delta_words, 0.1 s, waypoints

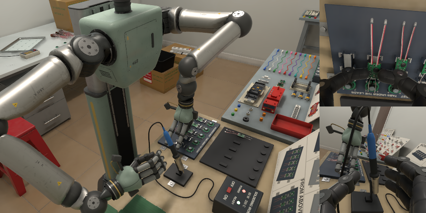R -37 589 543, 75 -10 65, 56 -42 -71, 38, tips 0 -29 145, 23 27 146, 0 27 146, -23 27 147. L 81 680 761, -1 100 -3, 58 3 81, 11, tips 0 16 128, 23 -104 128, 0 -13 130, -23 -93 137. Base. Camera 711, -2 57 82, 100 4 0

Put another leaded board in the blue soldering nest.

R right 1 open 1t500500500i500501500m500500500r500500499 L right 0 tipaway 0 close 11t500498499i500500500m500502498r500497497 B500500500
